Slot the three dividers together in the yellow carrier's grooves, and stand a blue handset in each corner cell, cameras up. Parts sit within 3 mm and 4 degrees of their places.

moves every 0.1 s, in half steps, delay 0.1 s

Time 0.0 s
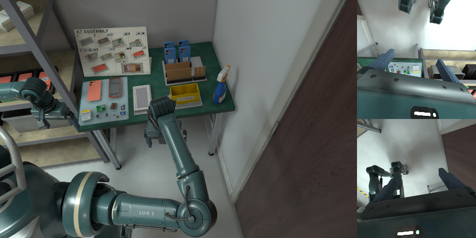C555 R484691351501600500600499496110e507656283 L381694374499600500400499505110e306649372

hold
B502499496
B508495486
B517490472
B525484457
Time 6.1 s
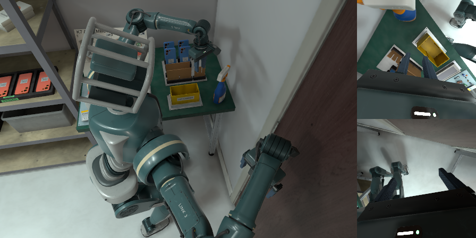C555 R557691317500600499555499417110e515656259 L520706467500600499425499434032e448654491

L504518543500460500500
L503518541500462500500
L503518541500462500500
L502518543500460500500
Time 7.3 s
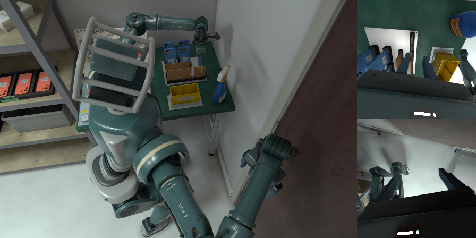C555 R557691317500600499555499417110e515656259 L522719493500600499503499400032e446660494

L502512522502480499500
L501506512502490499500
hold
hold
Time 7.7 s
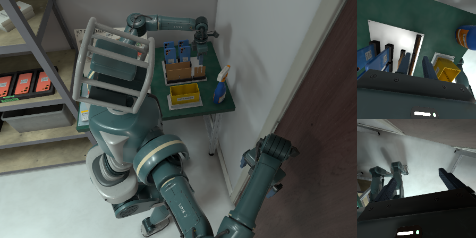C555 R557691317500600499555499417110e515656259 L522721497500600500515500401032e446661494

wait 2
L501516498500500500490
L501536498
L501556498501502502500
L502564499
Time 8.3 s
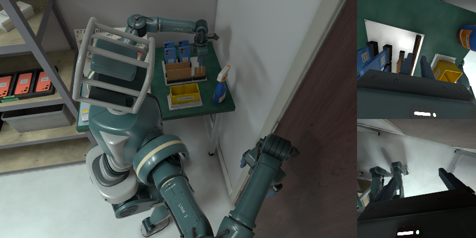C555 R557691317500600499555499417110e515656259 L522726497500600500515500401022e446662494

L500560500
L500546500500500500478
L500526500
L500512500
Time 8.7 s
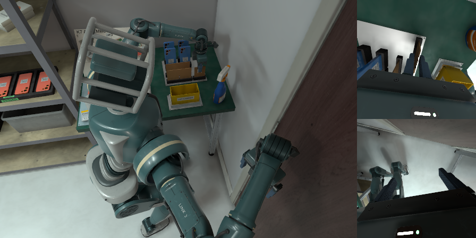C555 R557691317500600499555499417110e515656259 L522737496499600500514500401009e448667495

hold
hold
L500482500
L500456500
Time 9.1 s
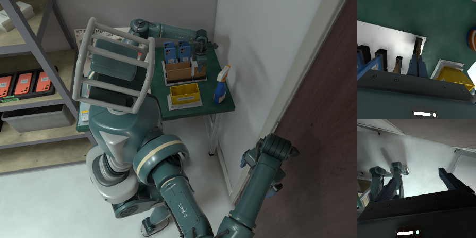C555 R557691317500600499555499417110e515656259 L522738496499600500514500401001e448668495

L500424500
L499404498500502500500
L495402489500512500500
L490414478500524500500
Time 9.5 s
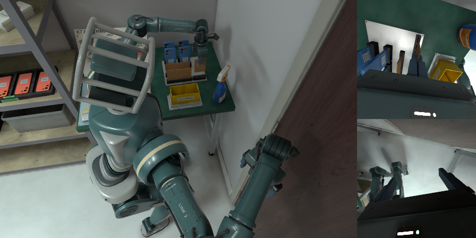C555 R557691317500600499555499417110e515656259 L522721496500600500513500401001e447663494

L483442469500532500500e483470499
L482464466500538500500
L480484466500538500500
L482492466500538500500
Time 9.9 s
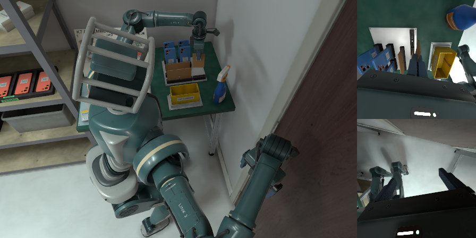C555 R557691317500600499555499417110e515656259 L519710490500600501489501401001e443656494

L481496464501538502500
L481498464501538502500
L482500466498538501500
L480502466498540501500
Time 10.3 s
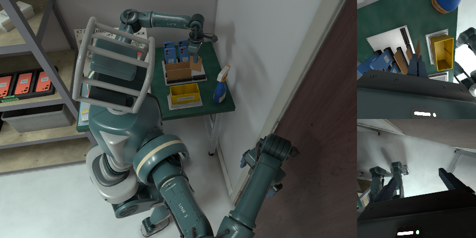C555 R557691317500600499555499417110e515656259 L515709482500600501462501407001e440656495

L480502466500540500500
L481500464500538500500
L481500464500538500500
L482500466500538500500
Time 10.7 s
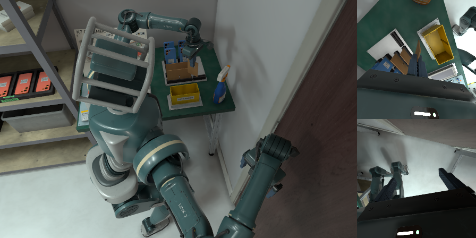C555 R557691317500600499555499417110e515656259 L511709475500600500438500422001e438657495

L482500466500538500500e494494500
L481500464498538501500
L481500464500540500500
L482500466500540500500
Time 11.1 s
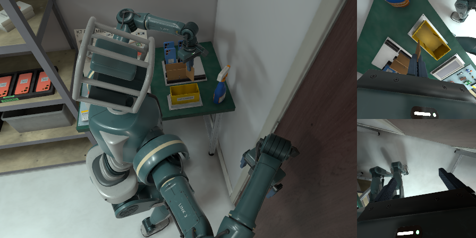C555 R557691317500600499555499417110e515656259 L507710468500600500419500442001e436656496

L482500466500538500500
L482500466501536502500
L479500464501538502500
L482502466498536501500
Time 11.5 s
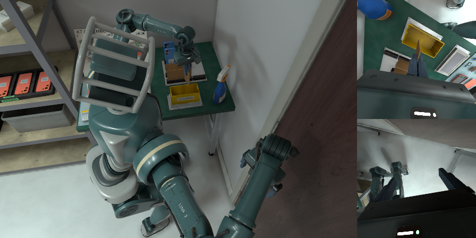C555 R557691317500600499555499417110e515656259 L503709461500600501406500467001e436656496

L487510475498528501500
L491516484500518500500
L495514491500510500500
hold
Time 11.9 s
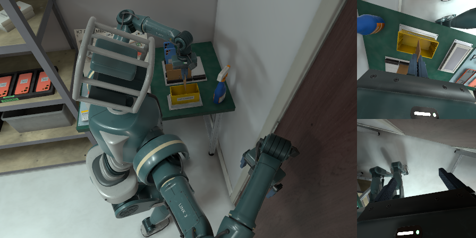C555 R557691317500600499555499417110e515656259 L500712456500600500401500485001e436657496

hold
hold
L501512502
L501524502
L501530502e501508502
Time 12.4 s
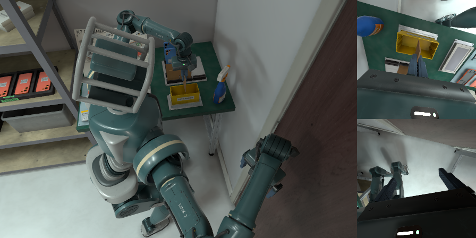C555 R557691317500600499555499417110e515656259 L500714456500600500401500485001e436658496

L500532500e499506502
L500540500e504512501
L500554500e505520503
L500566500
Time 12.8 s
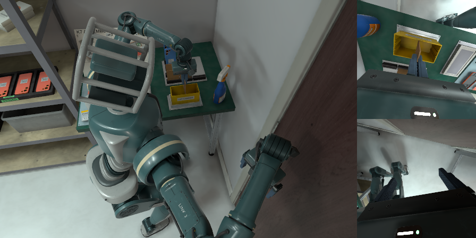C555 R557691317500600499555499417110e515656259 L500721456500600500401500485001e436660497

L500568500
L500556500
L500542500
L500526500
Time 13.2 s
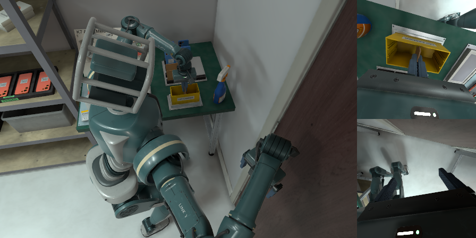C555 R557691318500600499555499417110e515656259 L500734456500600500401500485001e438666497

L500520500
hold
hold
hold
L500502500500500500513
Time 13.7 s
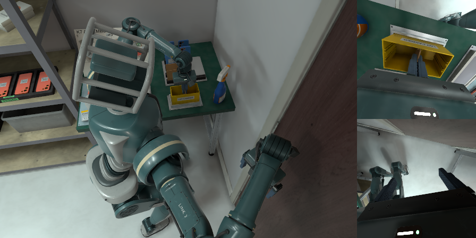C555 R557691317500600499555499417110e515656259 L500737456500600500401500485001e438668498

hold
L500500500
hold
hold
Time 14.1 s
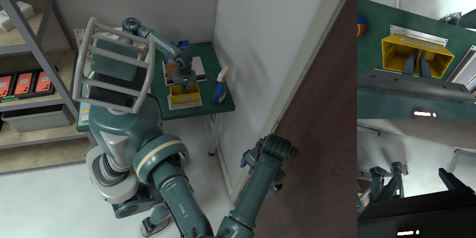C555 R557691317500600499555499417110e515656259 L500737456500600500401500485014e439668498

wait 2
L500478500
L498454501
L500430506500494500500
L499420513500486500518e486462496
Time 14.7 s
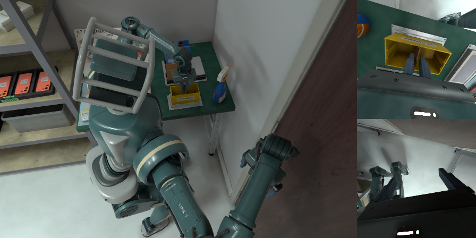C555 R557691317500600499555499417110e515656259 L500733456500600500401500485014e438666497

L500438521500474500500
L497470528500464500500
L497492532500460500500
L497498534500460500500
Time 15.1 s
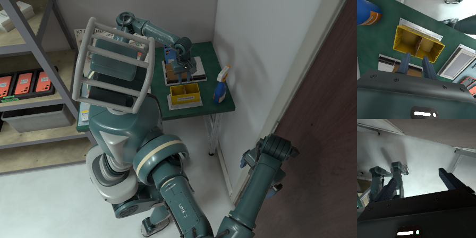C555 R557691317500600499555499417110e515656259 L500721460500600500405500468032e434661497

L499500534500460500500
L499502532500460500500
L499502532500460500500
L497500534500460500500
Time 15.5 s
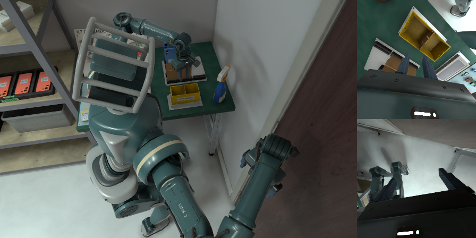C555 R557691317500600499555499417110e515656259 L499720467500600500418500443032e430662498

L497500534500462500500
L499500534500460500500e488498501
L499502532500460500500e489492499
L499500532500460500500e489494499
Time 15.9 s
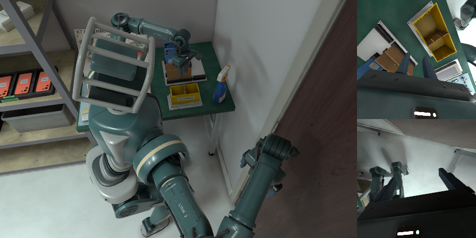C555 R557691317500600499555499417110e515656259 L499720473500600500435500424032e427662498

L497500532500462500500e490504501
L497500532500462500500e492506502
L499502532500460500500e494504502
L499502532500460500500e492500500
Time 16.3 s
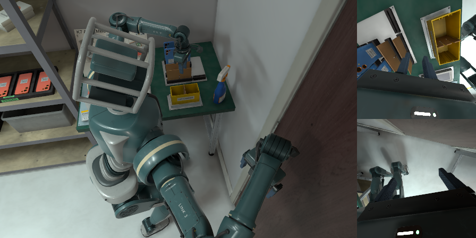C555 R557691317500600499555499416110e515656259 L499720480500600500460500409032e425662499

L499502532500462500500
L497500532500462500500
L497500532500460500500
L499500532500462500500
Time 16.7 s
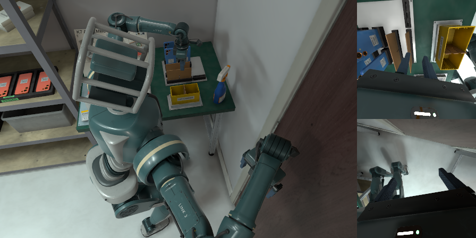C555 R557691317500600499555499417110e515656259 L498721487500600500490500400032e423663499

L499500525500470500500
L499502519500478500500
hold
hold
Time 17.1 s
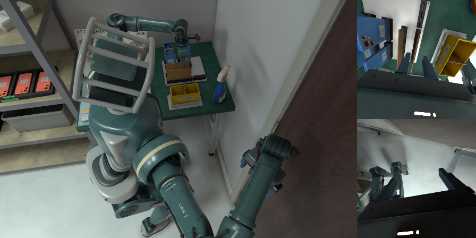C555 R557691317500600499555499417110e515656259 L498721493500600500513500401032e422663499

hold
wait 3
L499498498
hold
hold
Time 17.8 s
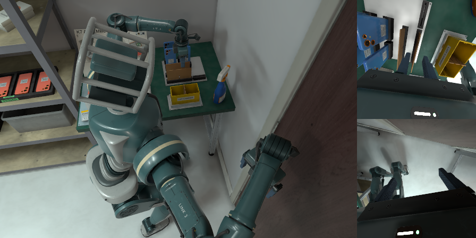C555 R557691317500600499555499417110e515656259 L498721493500600500514500401032e422663499

hold
L500514500500498500490
L500530500
L500546500
L501554502
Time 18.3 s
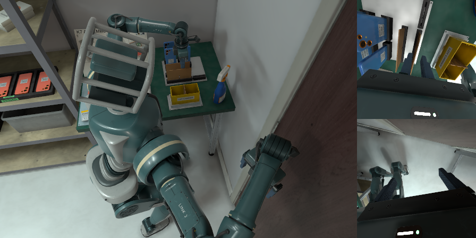C555 R557691317500600499555499417110e515656259 L498725493500600500515500401022e423664499

L500552500
L500540500500500500478
L500522500
L500510500
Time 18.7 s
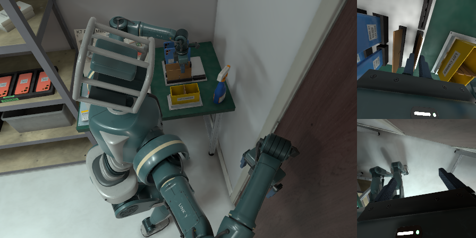C555 R557691317500600499555499417110e515656259 L498734493500600500515500401009e423668500

hold
L500502500
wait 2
L500482500500500500500
L500460500e495478497
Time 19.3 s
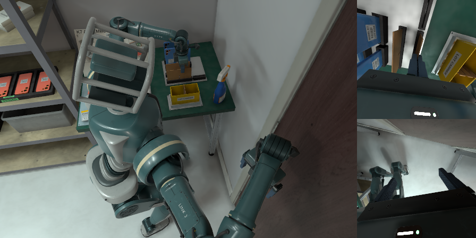C555 R557691317500600499555499417110e515656259 L498735493499600500515500401001e423668500

L499430498
L501408496
L503398482
L507402465
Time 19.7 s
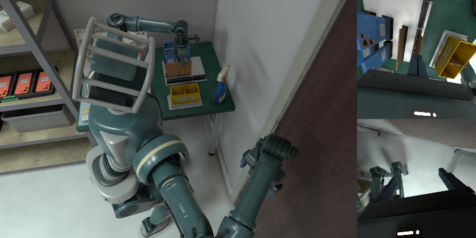C555 R557691317500600499555499417110e515656259 L498719492500600500515500401001e422663499

L512424438
L518448416
L520472403e540466487
L520488396
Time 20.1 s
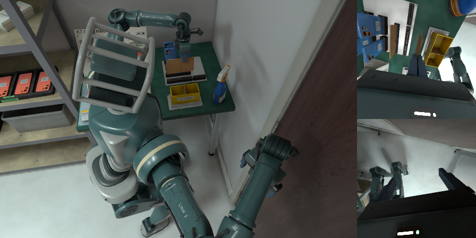C555 R557691317500600499555499417110e515656259 L501705478500600501515501401001e427656497

L520498396
L520502403
L515510427
L510516454
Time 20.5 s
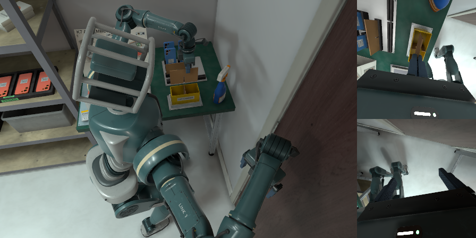C555 R557691317500600499555499417110e515656259 L505704457499600501515501401001e437651494

L505514480
hold
hold
hold
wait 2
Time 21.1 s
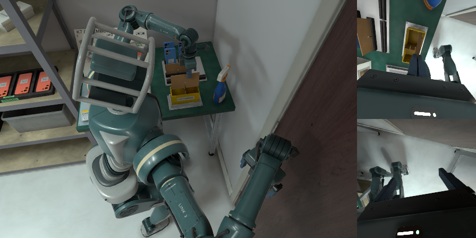C555 R557691317500600499555499417110e515656259 L506706453499600500515501401001e441651493

hold
L499500502
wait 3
L500512500
L498526501
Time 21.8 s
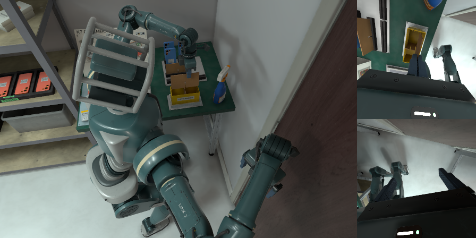C555 R557691317500600499555499417110e515656259 L505706454499600500515500401001e441651493

L498532501
L498530501
L500528500
L500530500
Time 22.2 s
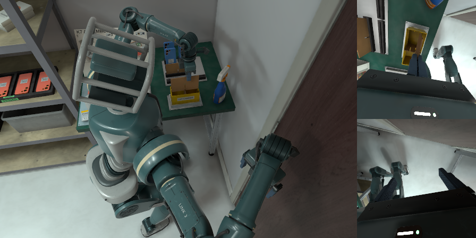C555 R557691317500600499555499417110e515656259 L505712454499600500515500401001e441653494

L501544502e503512503
L501560502e505518505
L500570500e508528506
L500572500e508528506
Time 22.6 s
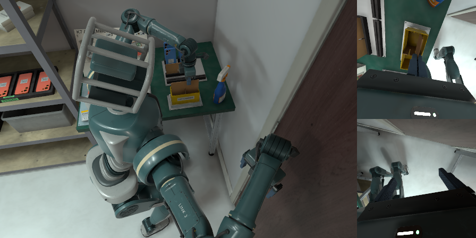C555 R557691317500600499555500417110e515656259 L505720454499600500515500401001e442656494

L500558500
L500540500
L500528500
L500520500
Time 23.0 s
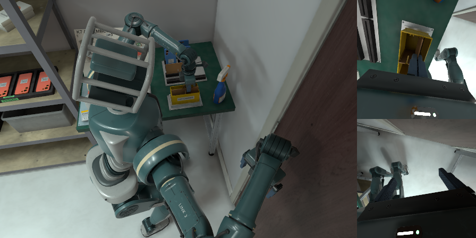C555 R557691317500600499555499417110e515656259 L505732454499600500515500401001e444661495

L500512500
hold
hold
L500508500
L500510500
L500512500
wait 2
L500506500
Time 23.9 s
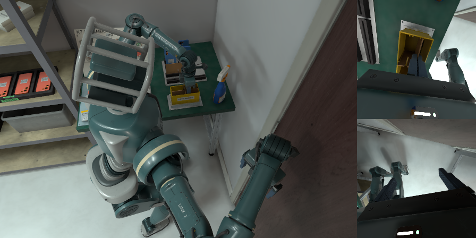C555 R557691317500600499555499417110e515656259 L505734454499600501515501401001e444662495

L500502500499500498513
hold
hold
L500498500500500500500
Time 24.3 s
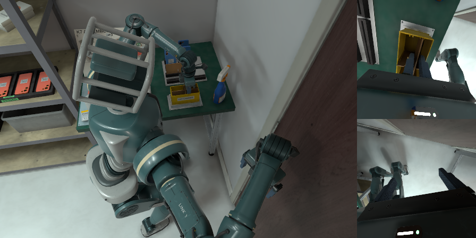C555 R557691317500600499555499417110e515656259 L505735454500600500515500401014e444662495

hold
hold
L502498499
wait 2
L500482500
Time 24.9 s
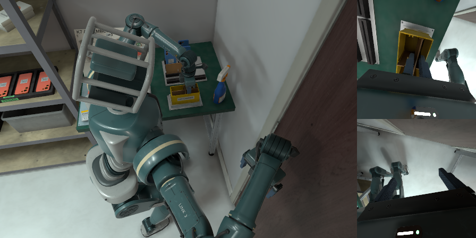C555 R557691317500600499555499417110e515656259 L505734454500600500515500401014e444662495

L499460502
L496438514
L494428531500500500518
L489450563
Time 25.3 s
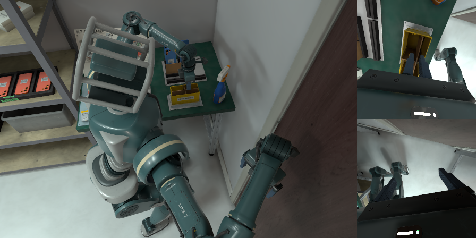C555 R557691317500600499555499417110e515656259 L505725456500600500515500401014e442659495

L484480590e445500511
L480500605
L481502607
L480504605
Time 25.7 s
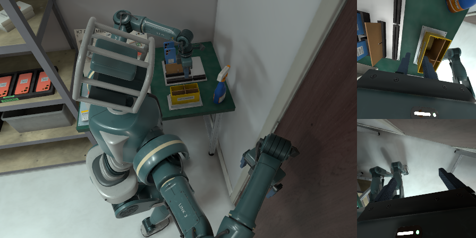C555 R557691317500600499555499417110e515656259 L502720474500600500515500401032e431659497

L480504604
L481502603
L482502599
L487502579
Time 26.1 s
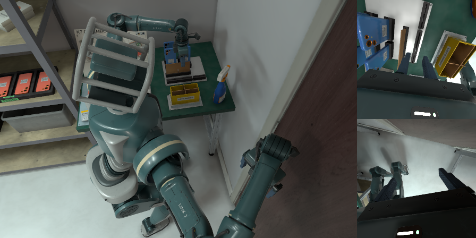C555 R557691317500600499555499417110e515656259 L498721496500600500515500401032e423663499

L491502555
L496500528
hold
hold
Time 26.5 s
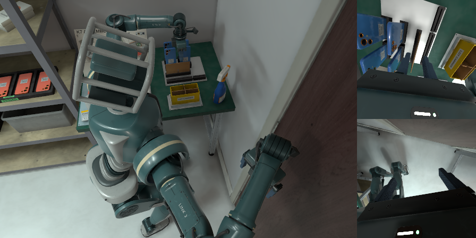C555 R557691317500600499555499417110e515656259 L496721506500600500515500401032e420664499

L499500498
L500502500500500500490
L500512500
L500528500e506500500
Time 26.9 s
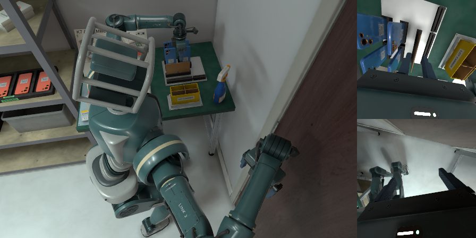C555 R557691317500600499555499417110e515656259 L496721506500600500515500401024e420664499

L500544500
L500552500
L500552500
L500542500501500502478
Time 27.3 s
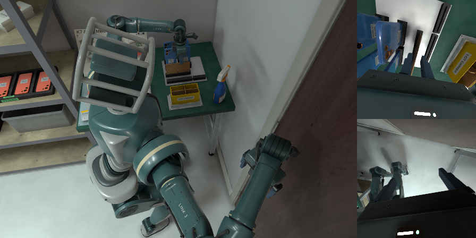C555 R557691317500600499555499417110e515656259 L496730506500600500515500401022e421666499

L500524500
L500510500500500500500
hold
hold
